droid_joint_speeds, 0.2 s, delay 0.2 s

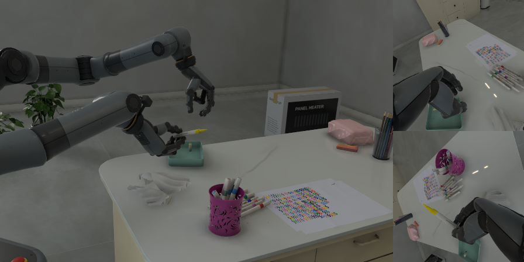R joints 72 5 -57 70 -135 50 -4, 558 328 179, 36 93 -7, 33 -20 -93, 5, tips 17 35 124, 24 57 125, 6 57 125, -13 51 121. L joints 16 77 3 100 71 -88 62, 552 491 210, -3 -37 -93, -71 -64 28, 27, tips 17 -25 124, 25 -68 124, 6 -69 125, -13 -41 66. Torso joints 257. Camera 955 -645 557, -32 89 -33, 94 34 3

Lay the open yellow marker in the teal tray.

[0.00, 0.00, 0.00, 0.00, 0.00, 0.00, 0.00, 1.00, 0.000, 0.000, 0.000, 0.000, 0.000, 0.000, 0.000, 0.000, 0.000, 0.000, 0.000, 0.000, 0.59, -0.33, -0.30, -0.18, 0.16, -0.29, 0.73, 0.72, 0.000, 0.000, 0.000, 0.000, 0.000, 0.000, 0.000, 0.000, 0.000, 0.000, 0.000, 0.000, 0.000]
